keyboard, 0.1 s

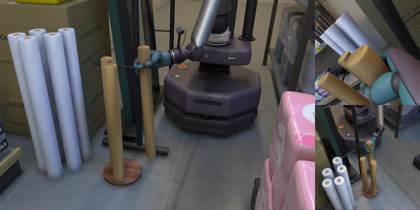R -77 393 1041, -67 24 -71, -73 0 69, 0, tips 15 37 120, 17 51 122, 5 46 121, -12 53 119, -28 65 109. Camera 873, 0 47 88, 100 0 0

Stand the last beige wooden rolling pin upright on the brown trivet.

> a3 f1 s3 little 0 -1 0
